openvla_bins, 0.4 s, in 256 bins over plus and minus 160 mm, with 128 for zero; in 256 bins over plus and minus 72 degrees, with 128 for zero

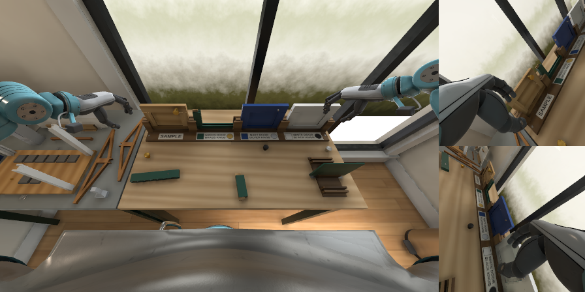R 432 -118 543, 1 51 86, -68 -63 38, 47, tips 15 16 125, 23 78 126, 7 78 125. L -340 -98 512, 8 39 92, -37 87 -33, 48, tips 15 -15 124, 24 -79 125, 6 -78 125. Base. Head 0 56. Camera 632, 0 -56 -83

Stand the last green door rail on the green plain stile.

91 194 82 133 103 82 128 128 128 128 128 128 128 128 128 128 128 128 128 128 128 128 128 128 128 128 128 128 128 128 128 128 128 128 128 128 128
